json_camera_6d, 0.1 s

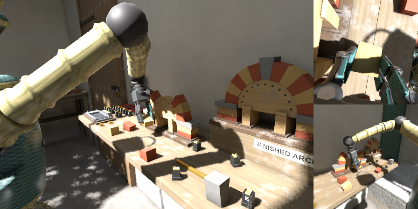R -58 70 1009, 20 98 -3, -88 17 -45, 48. Camera 1246, -7 -97 -23
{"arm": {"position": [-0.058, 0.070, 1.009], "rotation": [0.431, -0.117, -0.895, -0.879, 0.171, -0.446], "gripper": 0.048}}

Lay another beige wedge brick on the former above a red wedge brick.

{"arm": {"position": [-0.065, 0.019, 1.006], "rotation": [0.483, 0.037, -0.875, -0.866, 0.170, -0.470], "gripper": 0.036}}
